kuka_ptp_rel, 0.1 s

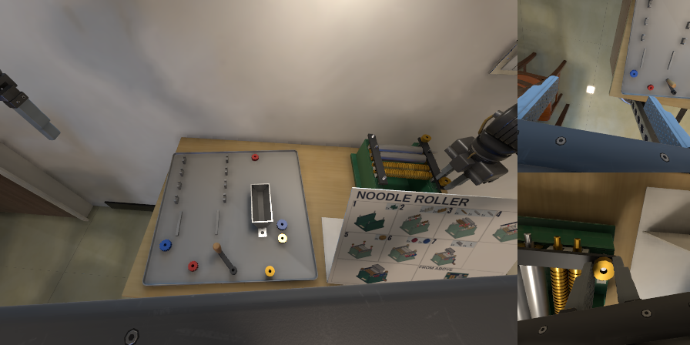R joints 115 72 -132 103 -71 3 -162, 415 -546 148, 0 0 -100, -98 -17 0, 24. L joints 151 50 -135 118 -80 34 136, 420 400 396, 0 0 -100, -17 -98 0, 110. Torso joints 806. Base. Head -3 56. Camera 121 -4 669, 56 -3 -83, -5 -100 0

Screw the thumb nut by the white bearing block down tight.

R: PTP_REL {A1 -0.21, A2 0.10, A3 0.38, A4 0.04, A5 -0.20, A6 -0.07, A7 3.92}
R: GRIP(12.2)
L: PTP_REL {A1 0.05, A2 0.04, A3 0.00, A4 0.05, A5 -0.02, A6 0.00, A7 0.01}
